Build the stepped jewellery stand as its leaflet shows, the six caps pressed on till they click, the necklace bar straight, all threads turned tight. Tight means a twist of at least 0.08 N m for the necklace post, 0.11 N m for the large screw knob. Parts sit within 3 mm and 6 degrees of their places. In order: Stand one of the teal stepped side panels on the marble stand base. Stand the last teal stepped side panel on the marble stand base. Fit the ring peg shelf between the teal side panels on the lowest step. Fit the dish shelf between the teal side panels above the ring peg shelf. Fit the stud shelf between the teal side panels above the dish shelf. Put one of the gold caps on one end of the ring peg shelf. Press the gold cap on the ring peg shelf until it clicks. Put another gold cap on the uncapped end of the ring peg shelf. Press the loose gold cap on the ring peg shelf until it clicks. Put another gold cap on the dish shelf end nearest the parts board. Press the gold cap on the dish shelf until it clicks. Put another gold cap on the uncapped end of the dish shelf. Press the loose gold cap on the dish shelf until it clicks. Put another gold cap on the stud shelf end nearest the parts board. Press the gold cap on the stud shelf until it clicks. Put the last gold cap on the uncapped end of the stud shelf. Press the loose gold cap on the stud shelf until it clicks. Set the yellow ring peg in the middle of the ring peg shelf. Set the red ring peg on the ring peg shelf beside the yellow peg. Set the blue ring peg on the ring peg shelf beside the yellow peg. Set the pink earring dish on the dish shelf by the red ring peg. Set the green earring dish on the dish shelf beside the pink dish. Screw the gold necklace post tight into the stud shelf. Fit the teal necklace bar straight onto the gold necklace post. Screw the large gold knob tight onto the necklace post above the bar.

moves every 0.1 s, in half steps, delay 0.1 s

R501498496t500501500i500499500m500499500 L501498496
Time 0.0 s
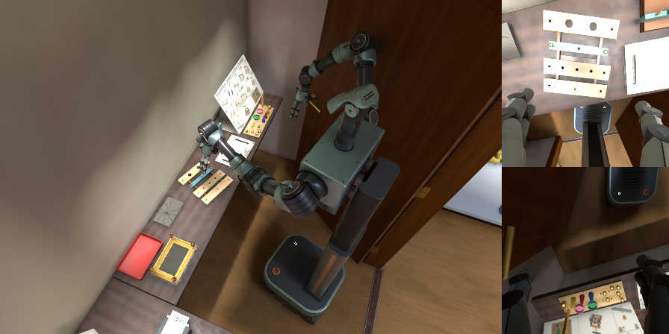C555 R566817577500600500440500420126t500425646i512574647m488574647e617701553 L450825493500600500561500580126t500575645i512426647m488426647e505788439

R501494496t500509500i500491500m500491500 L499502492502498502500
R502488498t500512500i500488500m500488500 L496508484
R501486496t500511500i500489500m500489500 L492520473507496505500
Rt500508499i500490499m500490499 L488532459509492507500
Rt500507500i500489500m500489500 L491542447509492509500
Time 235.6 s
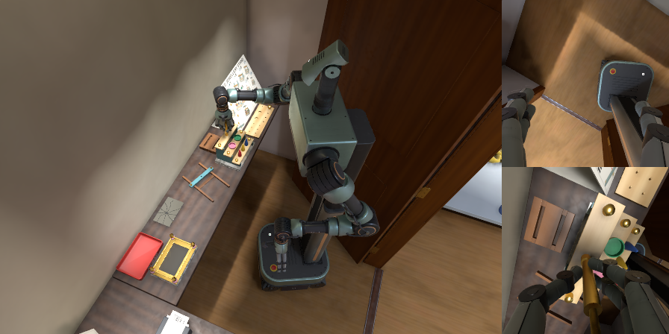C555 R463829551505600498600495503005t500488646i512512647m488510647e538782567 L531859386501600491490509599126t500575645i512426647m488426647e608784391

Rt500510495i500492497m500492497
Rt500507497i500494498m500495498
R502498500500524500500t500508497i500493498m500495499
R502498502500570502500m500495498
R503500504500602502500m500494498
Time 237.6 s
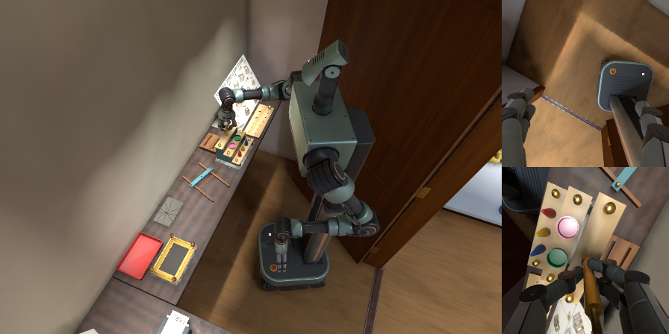C555 R465829552496600502400496509000t500491645i512510646m488505645e544780571 L531859386501600491490509599126t500575645i512426647m488426647e608784391

R499498496500612500500
R499498496500614500500
R497498496500612500500
R497500496500614500500
R498498498502616500500
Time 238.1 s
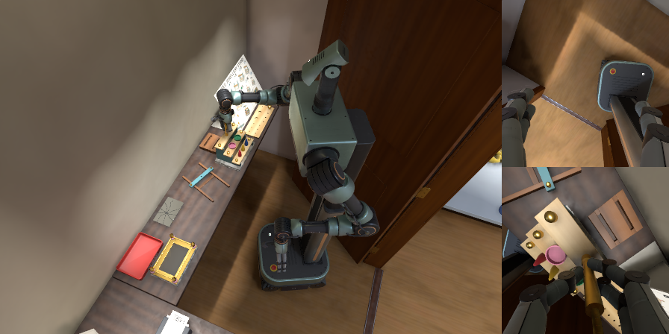C555 R465829551500600504456496590000t500491645i512510646m488504645e541783567 L531859386501600491490509599126t500575645i512426647m488426647e608784391

R496498499502616500500
R496500501500614500500
R498498500500614502500
R498498502500612500500
R498498502500614500500
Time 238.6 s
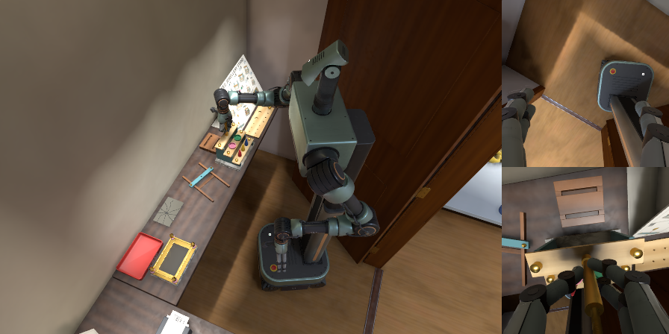C555 R464829550504600503548496588000t500491645i512510646m488504645e538785565 L530860385501600491490509599126t500575645i512426647m488426647e608784391

R498498502500590500500
R500498500500544500500
hold
hold
Rt500511495
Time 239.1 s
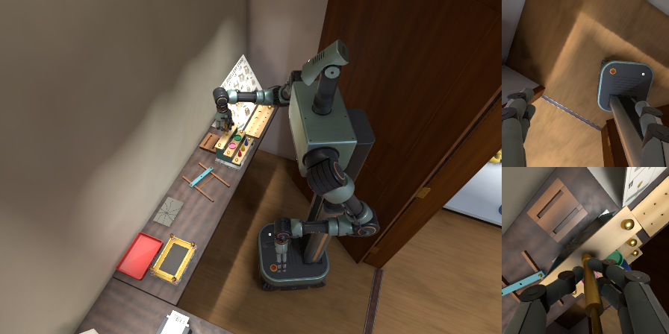C555 R463830551505600500589495544000t500491645i512510646m488504645e537784565 L530859386501600491490509599126t500575645i512426647m488426647e608784391

Rt500507497i500494498m500499499
Rt500499499i500500499m500506500
Rt500493501i500504501m500511502
Rt500492501i500505500m500511502
Rm500512502
Ri500502500m500511502
Rt500499500m500510502
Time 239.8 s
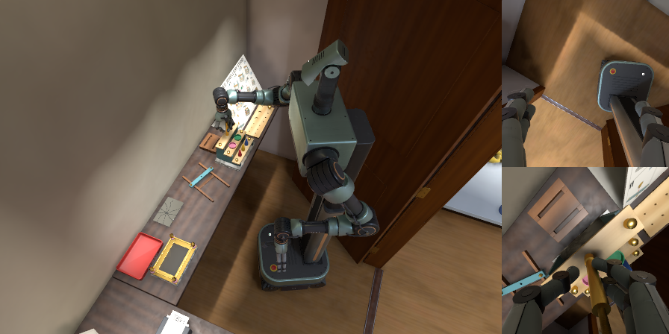C555 R463829551505600500589495545014t500483645i512516646m488513646e537784565 L530860386501600491490509599126t500575645i512426647m488426647e608784391

R504498499500492502500m500504501
R504498497500454502500i500499500m500498500
R504498497500412500500m500496499
R505498495500392500500
R506496497500386500500
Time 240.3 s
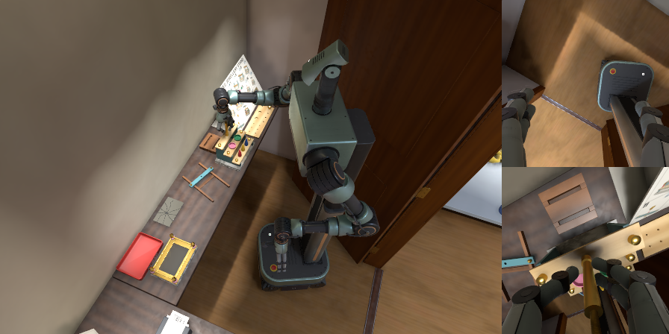C555 R464829551504600502562496578016t500483645i512516647m488517647e538784565 L531859386501600491490509599126t500575645i512426647m488426647e608784391

R506496497500388500500m500499500
R506498499500386500500
R506498501500386500500
R506498501502386500500
R506498501500388500500
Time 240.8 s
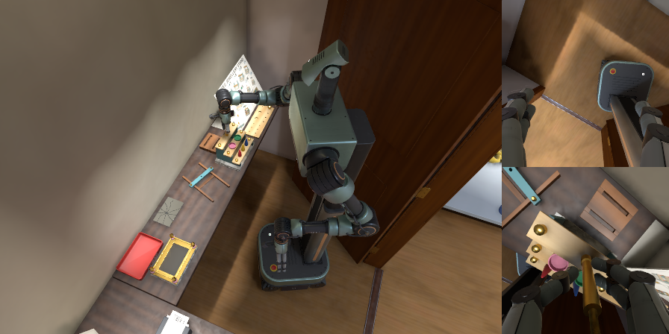C555 R465829551500600505464496593015t500483645i512516646m488516647e540784566 L531859386501600491490509599126t500575645i512426647m488426647e608784391

R504498501500386500500
R503498504500386500500
R503500504500386500500
R503498504500388500500
R502498502500386500500
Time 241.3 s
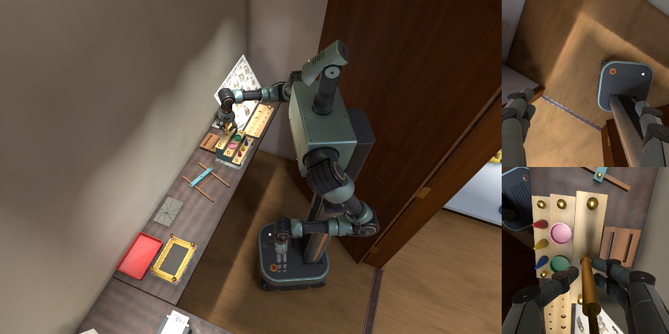C555 R465829552496600503401496516015t500483645i512516646m488516647e543781570 L531859386501600491490509599126t500575645i512426647m488426647e608784391

R500498502500386500500
R500498502500384500500
R498498502500388500500
R498498502500388500500
R496498503500384500500
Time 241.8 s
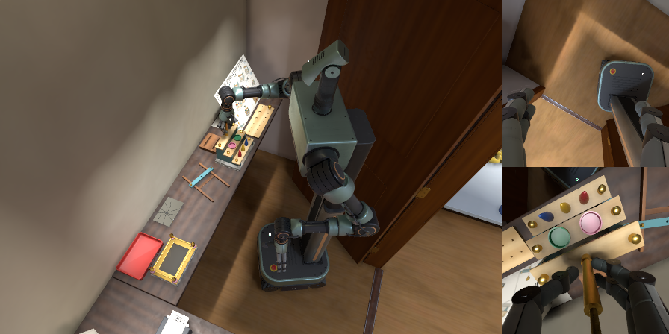C555 R465829552496600498437496423015t500483645i512516646m488516647e544777574 L531859386501600491490509599126t500575645i512426647m488426647e608784391

R496498501500388500500
R498498498500388500500
R498498498500386500500
R497498496500384500500
R497500496500386500500
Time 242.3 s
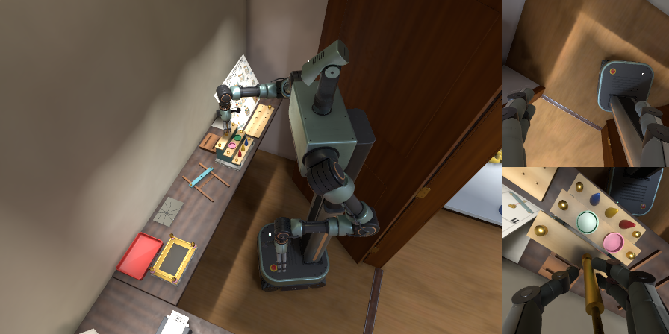C555 R464829553500600495535495406015t500483645i512516647m488516647e541778573 L531859386501600491490509599126t500575645i512426647m488426647e608784391

R499500496502386502500
R499498494500386502500
R499498494500384500500
R501498496500394500500
R501498496502434500500
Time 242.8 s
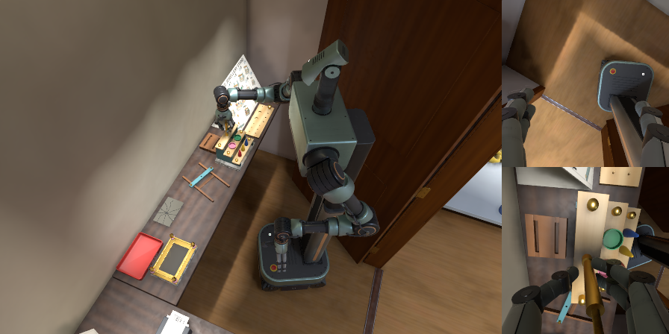C555 R463830551504600497598496483015t500483645i512516647m488516647e538781569 L531859386501600491490509599126t500575645i512426647m488426647e608784391

R502498498502474500500
hold
hold
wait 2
Rt500505500i500495500m500495500
hold
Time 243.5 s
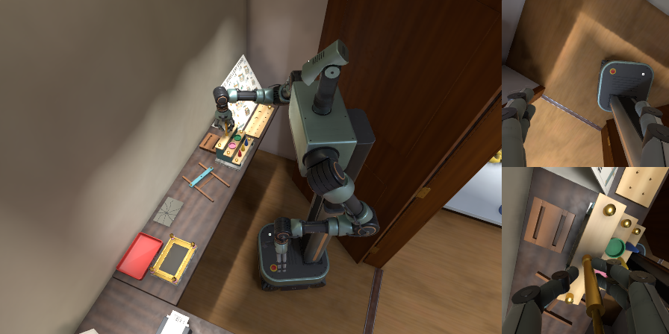C555 R463830551505600498600496503015t500483645i512516647m488515647e538783567 L530859386501600491490509599126t500575645i512426647m488426647e608784391

Rt500505500i500495500m500495500
Rt500505500i500495500m500495500
Rt500505500i500495500m500497500
Rt500502499i500498499m500498499
Rt500507496i500495497m500494497
Rt500511494i500491495m500491495
R502498500500524500500t500512494m500490496
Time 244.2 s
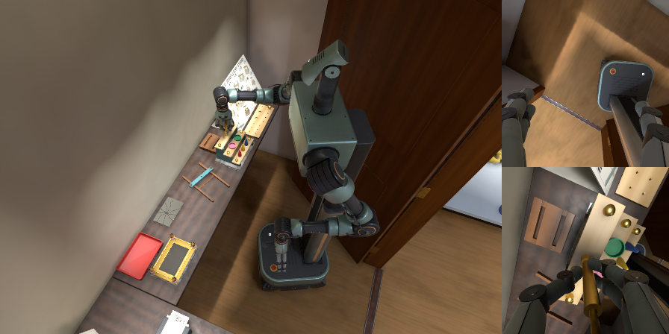C555 R463829551505600499600496503005t500489646i512510647m488511647e538783567 L531859386501600491490509599126t500575645i512426647m488426647e608784391

R502498502500570500500i500491496
R503498504500602502500t500511495
R505498503500612502500
R506498503500612500500
R506498501498614500500
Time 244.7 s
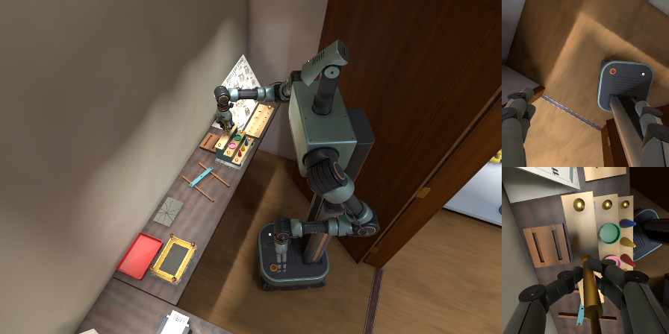C555 R463830552502600496582496443001t500490645i512509646m488508646e539781570 L530859386501600491490509599126t500575645i512426647m488426647e608784391

R504498501500614500500
R504498499500616500500
R506498499500616500500
R506498499500612500500
R506498497500612500500
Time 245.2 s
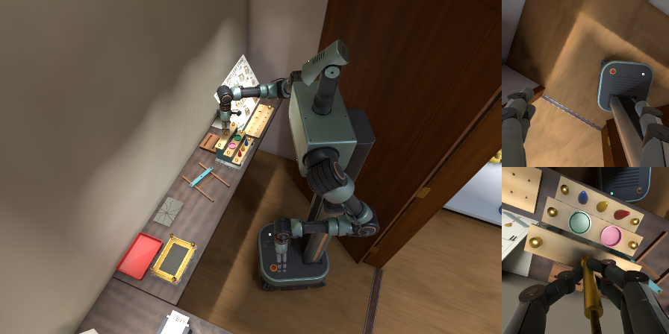C555 R464830553498600496491496401001t500490645i512509646m488508646e543778573 L530859386501600491490509599126t500575645i512426647m488426647e608784391

R506498497500614500500
R505498495500614500500
R505498495500614502500
R503498494500614502500
R503498494500614500500
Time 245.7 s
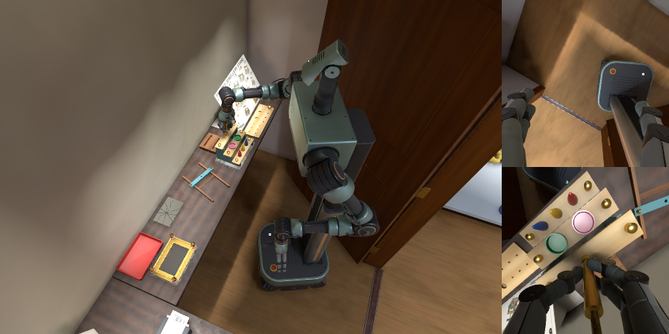C555 R465830552495600500410495457001t500490645i512509646m488508646e544778573 L530859386501600491490509599126t500575645i512426647m488426647e608784391

R501496494500616500500
R501498494500616500500
R499498496500612500500
R499498496500612500500
R499498496500612500500
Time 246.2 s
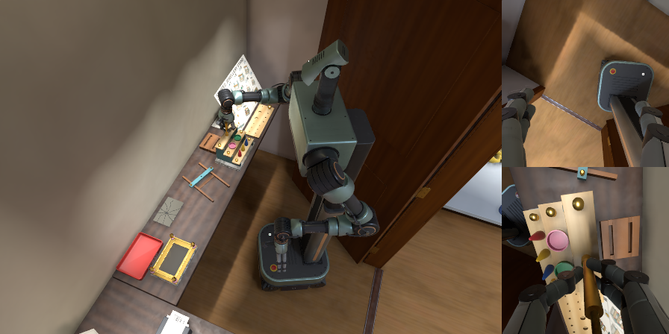C555 R465830551498600504418496558001t500490645i512509646m488508646e543782568 L530859386501600491490509599126t500575645i512426647m488426647e608784391

R499498496500614500500
R498496498500614500500
R498496498500616502500
R498498498500612502500
R498498500500614500500
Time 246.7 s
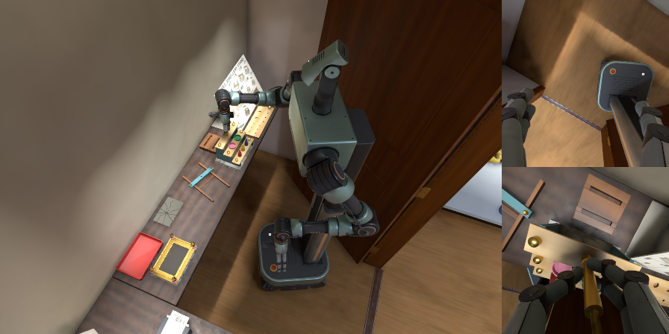C555 R464830551502600504498496600001t500490645i512509646m488508646e540785565 L530860386501600491490509599126t500575645i512426647m488426647e608784391

R498496502500616500500
R498498502500616500500
R498498500500588500500
R500496500500544500500
hold
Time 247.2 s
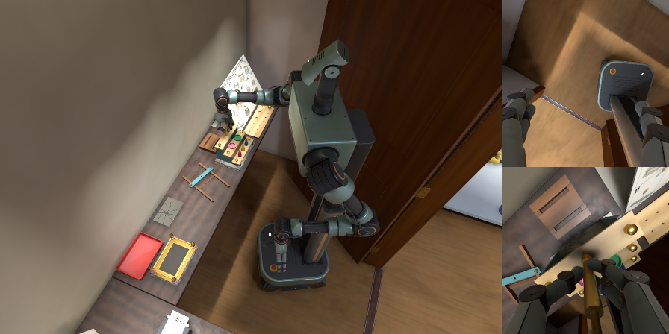C555 R463830551505600500587496549001t500490645i512509646m488508646e538784565 L530859386501600491490509599126t500575645i512426647m488426647e608784391

hold
hold
Rt500507497i500495498m500496498
Rt500499500i500501500m500502500
Rt500494501i500506501m500507501
Rt500493501i500506501m500507501
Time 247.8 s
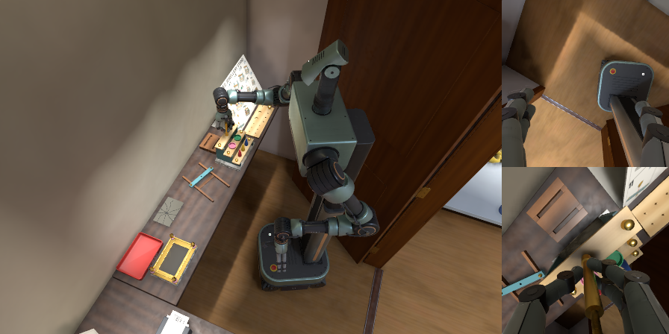C555 R463830551505600500590496544002t500490645i512510646m488509646e538784566 L530859386501600491490509599126t500575645i512426647m488426647e608784391

Ri500506500m500507500
Rm500504500
Ri500501500m500501500
R502498500500494500500m500499500
R504498497500460500500i500499500
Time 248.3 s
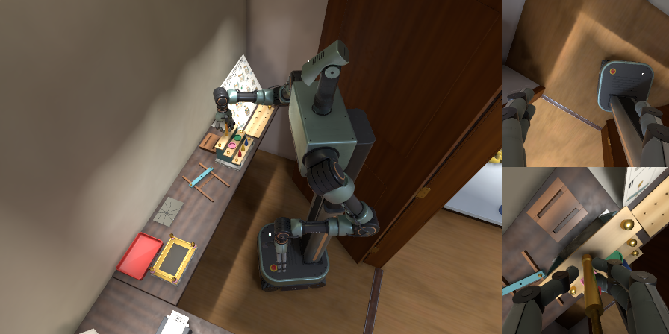C555 R463830551505600500589496545016t500483646i512516647m488517647e538784566 L530860386501600491490509599126t500575645i512426647m488426647e608784391

R505498495500424500500
R505498495500408500500
R504498497500404502500
R506498497500402502500
R506498499500404500500
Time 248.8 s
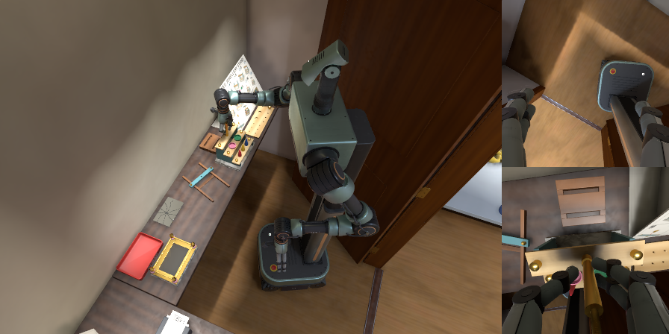C555 R464830551504600503545496589016t500483646i512516647m488516647e539784565 L530860386501600491490509599126t500575645i512426647m488426647e608784391

R506496499500402500500
R506498499500402500500
R506498501502402500500
R504498501502408500500
R502498500500442500500
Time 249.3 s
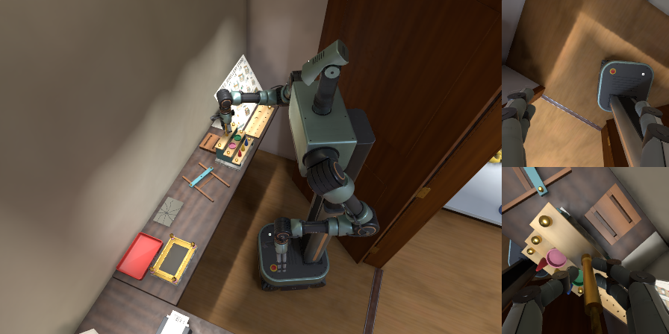C555 R465829551499600505451495587016t500483646i512516647m488516647e541784566 L530859386501600491490509599126t500575645i512426647m488426647e608784391

hold
R502498500500496500500
hold
Rt500505500i500496500m500496500
Rt500506500i500495500m500495500
Rt500506500m500495500
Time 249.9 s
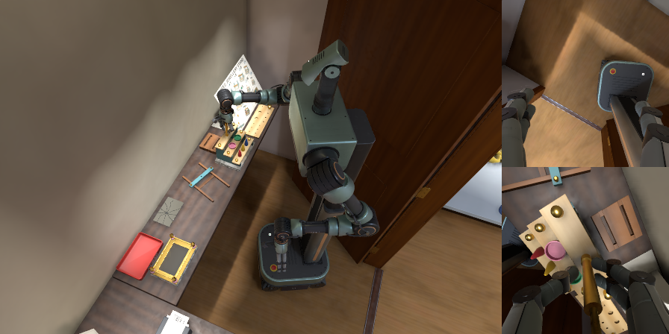C555 R465829551499600505436495577014t500484646i512515646m488515647e542783567 L530859386501600491490509599126t500575645i512426647m488426647e608784391

Rt500506500i500495500m500495500
Rt500504500i500500499m500495500
Rt500500499m500495500
Rt500500499m500494500
Rt500507497i500494499m500496498
